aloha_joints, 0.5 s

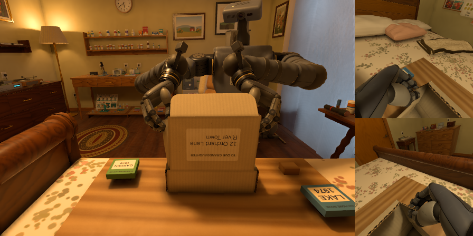R joints 69 51 -56 97 34 -77 116, 694 -307 193, 60 37 -71, 48 -87 -5, 0, tips 15 39 124, 21 52 125, 4 51 125, -12 50 121, -28 50 109. L joints 84 -5 -77 69 25 -102 148, 677 -71 192, 65 -28 -71, -35 -93 5, 0, tips 15 -40 125, 21 -53 125, 2 -52 126, -13 -52 121, -28 -49 110. Torso joints 541. Base. Camera 1132 -220 362, -94 -11 -32, -11 99 -2
[1.468, -0.090, -1.352, 1.212, 0.438, -1.785, 2.579, 0.00, 0.015, -0.040, 0.125, 0.021, -0.053, 0.125, 0.002, -0.052, 0.126, -0.013, -0.052, 0.121, -0.028, -0.049, 0.110, 1.198, 0.888, -0.977, 1.701, 0.599, -1.343, 2.029, 0.00, 0.015, 0.039, 0.124, 0.021, 0.052, 0.125, 0.004, 0.051, 0.125, -0.012, 0.050, 0.121, -0.028, 0.050, 0.109, 0.541, 0.000, 0.000, 0.000]

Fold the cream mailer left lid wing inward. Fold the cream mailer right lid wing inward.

[1.507, -0.207, -1.446, 1.067, 0.535, -1.842, 2.927, 0.00, 0.018, -0.066, 0.113, 0.020, -0.040, 0.119, 0.004, -0.041, 0.120, -0.012, -0.050, 0.120, -0.028, -0.049, 0.110, 1.147, 0.822, -0.960, 1.763, 0.486, -1.525, 2.378, 0.00, 0.018, 0.062, 0.114, 0.020, 0.041, 0.120, 0.005, 0.044, 0.121, -0.012, 0.047, 0.120, -0.027, 0.050, 0.109, 0.548, 0.000, 0.000, 0.000]
